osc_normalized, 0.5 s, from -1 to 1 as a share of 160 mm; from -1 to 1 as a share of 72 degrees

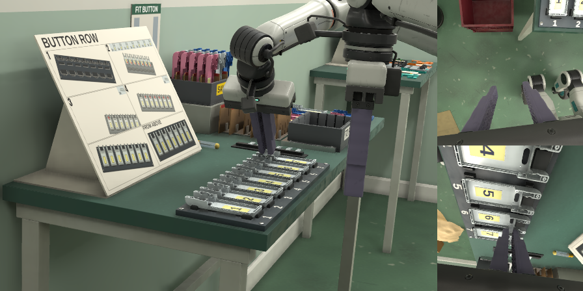R 499 -165 53, -10 -57 -82, 99 -17 0, 7. L 328 298 122, 0 0 -100, 0 -100 0, 51. Base. Camera 346 1271 379, 17 -96 -22, -98 -19 6

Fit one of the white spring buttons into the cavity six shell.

[0.000, -0.004, -0.025, -0.002, -0.004, -0.007, 0.91, 0.000, 0.000, 0.000, 0.000, 0.000, 0.000, 0.20, 0.000, 0.000, 0.000]
